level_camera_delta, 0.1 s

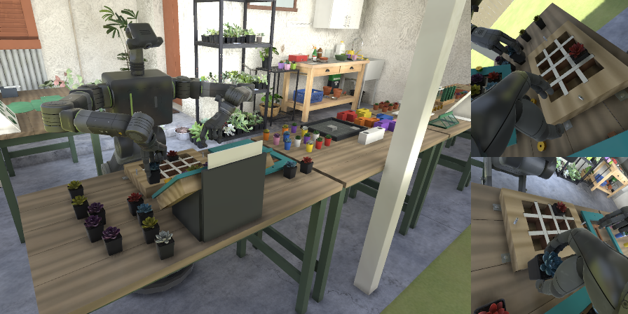R -290 505 984, 0 100 -1, 8 1 100, 50, tips 15 13 125, 24 75 125, 6 82 125, -10 40 58, -21 40 53. L -89 494 1243, 0 100 0, 80 0 60, 57, tips 15 -10 125, 24 -83 125, 6 -83 125, -10 -40 66, -21 -39 59. Base. Camera 627, 1 41 91, 100 -3 0

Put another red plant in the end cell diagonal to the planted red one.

R492497559501501499485t501511499i499494499m500494499r500501499l500501499 L549500499500480500501t500500500i500500500m500500500r500500500l500500499 B500500500
